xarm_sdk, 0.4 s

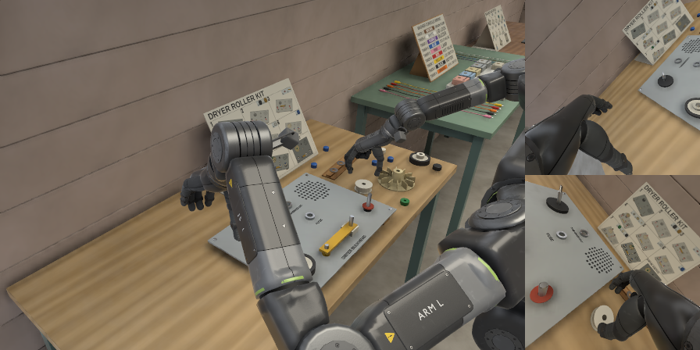R 480 -273 87, 0 0 -100, 92 40 0, 65, tips 15 7 124, 24 87 125, 6 87 125, -10 40 66, -21 39 60. L 438 379 305, 0 0 -100, -97 25 0, 96, tips 15 12 123, 21 -106 124, 4 -106 125, -13 -107 122, -28 -104 102. Base. Camera -23 797 774, 56 -65 -52, -76 -65 -1
right.set_servo_cartesian([480.1, -272.9, 87.5, 179.9, -0.1, 113.3])
right.set_gripper_position(574)
right.move_thumb(15.0, 7.0, 124.3)
right.move_index(24.0, 86.8, 125.3)
right.move_middle(6.5, 86.9, 125.3)
right.move_ring(-9.7, 40.2, 65.8)
right.move_little(-21.4, 39.0, 59.7)
left.set_servo_cartesian([437.9, 379.0, 304.9, 180.0, -0.3, -104.4])
left.set_gripper_position(850)
left.move_thumb(15.1, 12.0, 123.1)
left.move_index(21.1, -105.7, 124.2)
left.move_middle(4.0, -106.2, 125.3)
left.move_ring(-12.5, -106.9, 121.5)
left.move_little(-28.1, -104.4, 102.2)
base.move(0.0, 0.0, 0.0)

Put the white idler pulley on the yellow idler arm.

right.set_servo_cartesian([484.5, -300.6, 56.5, 180.2, 0.3, 112.8])
right.set_gripper_position(577)
right.move_thumb(15.1, 6.3, 124.7)
right.move_index(23.9, 87.0, 125.3)
right.move_middle(6.4, 87.0, 125.3)
right.move_ring(-9.7, 39.9, 66.3)
right.move_little(-21.3, 39.1, 59.1)
left.set_servo_cartesian([437.9, 378.9, 304.7, 180.0, -0.2, -104.4])
base.move(0.2, 0.0, 0.0)
